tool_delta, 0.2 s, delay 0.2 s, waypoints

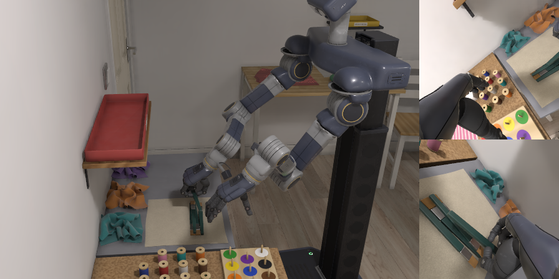R -53 884 1323, -5 98 20, -97 0 -24, 4, tips 18 33 107, 18 58 109, 6 45 65, -10 43 57, -22 41 52. L 61 761 1051, 0 100 0, 100 0 9, 96, tips 15 12 123, 21 -106 124, 4 -106 125, -13 -107 122, -28 -104 102. Base. Camera 942, 0 44 90, 100 0 0

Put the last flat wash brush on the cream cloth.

R533496495503500512496t500503498i501495497m500500500r501499500l501499500 L500500500500500499500
